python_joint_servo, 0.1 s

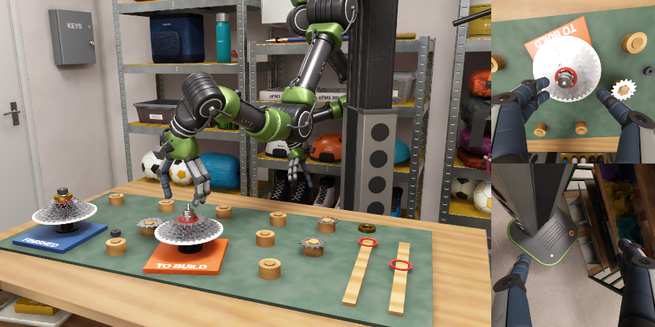R joints 2 -48 121 0 -100 -62, 91 -142 844, -4 56 -82, 63 66 42, 126, tips 0 -75 146, 12 74 147, -12 74 147. L joints 48 32 82 41 -104 109, 509 599 1045, -1 1 -100, 81 -59 -1, 71, tips 0 44 145, 12 -43 147, -12 -43 147. Torso joints 728. Base. Camera 427 1541 1352, -6 -97 -24, -100 7 -2
right.servo_j([0.039, -0.835, 2.120, -0.005, -1.737, -1.081])
right.gripper.move(0.126)
right.move_thumb(0.000, -0.075, 0.146)
right.move_index(0.012, 0.074, 0.147)
right.move_middle(-0.012, 0.074, 0.147)
left.servo_j([0.841, 0.552, 1.423, 0.709, -1.816, 1.907])
left.gripper.move(0.071)
left.move_thumb(0.000, 0.044, 0.145)
left.move_index(0.012, -0.043, 0.147)
left.move_middle(-0.012, -0.043, 0.147)
torso.move(0.728)
base.move(0.000, 0.000, 0.000)

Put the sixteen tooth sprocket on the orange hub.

right.servo_j([0.042, -0.835, 2.119, -0.005, -1.737, -1.084])
left.servo_j([0.737, 0.525, 1.502, 0.657, -1.734, 2.096])
left.gripper.move(0.072)
left.move_thumb(0.000, 0.045, 0.145)
left.move_index(0.012, -0.044, 0.147)
left.move_middle(-0.012, -0.044, 0.147)
